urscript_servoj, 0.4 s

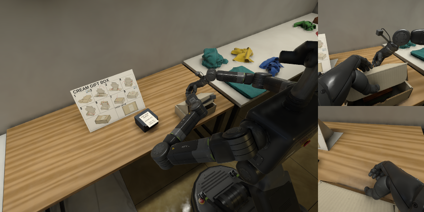R joints 64 24 -71 69 70 -51 58, 593 -32 56, -23 58 -78, 95 -3 -31, 35, tips 15 22 124, 21 72 125, 4 73 126, -12 73 121, -28 75 109. L joints 46 41 -66 125 11 -57 92, 452 22 143, 23 -58 -79, -96 -2 -27, 53, tips 17 -11 125, 21 -79 126, 4 -79 125, -12 -83 122, -27 -80 109. Torso joints 295. Base. Camera -129 617 943, 61 -33 -72, -51 -86 -4
servoj([1.1248, 0.4208, -1.2395, 1.2031, 1.2228, -0.8961, 1.0114]) # right
rq_move(162) # right
set_thumb([0.015, 0.022, 0.124]) # right
set_index([0.021, 0.072, 0.125]) # right
set_middle([0.004, 0.073, 0.126]) # right
set_ring([-0.012, 0.073, 0.121]) # right
set_little([-0.028, 0.075, 0.109]) # right
servoj([0.8085, 0.7240, -1.1539, 2.1868, 0.2007, -0.9878, 1.6098]) # left
rq_move(114) # left
set_thumb([0.017, -0.011, 0.125]) # left
set_index([0.021, -0.079, 0.126]) # left
set_middle([0.004, -0.079, 0.125]) # left
set_ring([-0.012, -0.083, 0.122]) # left
set_little([-0.027, -0.080, 0.109]) # left
set_torso([0.295])
set_base([0.000, 0.000, 0.0000])

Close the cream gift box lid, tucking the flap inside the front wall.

servoj([1.1226, 0.4242, -1.2405, 1.2096, 1.2191, -0.8942, 1.0156]) # right
rq_move(147) # right
set_thumb([0.014, 0.016, 0.124]) # right
set_little([-0.028, 0.074, 0.109]) # right
servoj([0.5811, 0.7222, -1.1417, 2.1803, -0.2665, -0.8433, 1.6804]) # left
rq_move(120) # left
set_thumb([0.015, -0.013, 0.125]) # left
set_middle([0.004, -0.079, 0.126]) # left
set_little([-0.028, -0.079, 0.109]) # left
set_base([0.000, 0.000, -0.0003])
